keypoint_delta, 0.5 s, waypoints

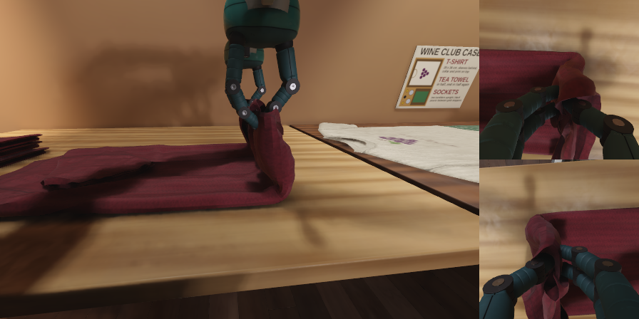R 26 29 239, -1 100 0, -100 -1 -9, 1, tips 0 -13 145, 12 4 147, -12 5 147. L 10 29 417, 0 100 0, 100 0 9, 0, tips 0 12 145, 12 -5 147, -12 -6 147. Base. Head 15 22. Camera 152, 0 37 93, 100 0 0

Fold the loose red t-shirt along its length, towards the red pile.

R500500499494499500503499501t500528485i500478488m500478487 L500500500494500499503499500t500472484i500522487m500522488 B474577501 E503498
